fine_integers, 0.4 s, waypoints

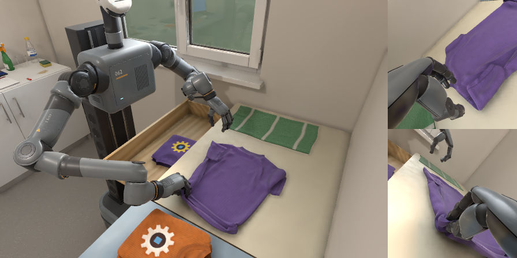R 510 -155 166, 12 42 -90, 27 86 44, 0, tips 14 39 123, 24 50 125, 6 52 125, -13 47 121. L 444 199 244, 1 1 -100, -100 0 -1, 47, tips 17 -15 124, 26 -78 125, 6 -78 125, -15 -78 121. Base. Camera 957 -645 911, -51 65 -57, 80 61 -2
51009,-15507,16606,4450,29763,6862,0,1414,3856,12315,2368,4955,12463,560,5234,12496,-1259,4725,12057,44361,19930,24402,-22124,22056,-41,4714,1712,-1477,12366,2640,-7831,12497,560,-7850,12471,-1538,-7821,12098,0,0,0

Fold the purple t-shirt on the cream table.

51024,-15780,16764,4453,29766,6854,2711,1718,1763,12409,2572,7590,12571,560,7683,12492,-1575,7709,12192,44368,19922,24398,-22124,22052,-44,4726,1696,-1422,12364,2620,-7829,12498,560,-7912,12427,-1582,-7821,12097,-2,0,2
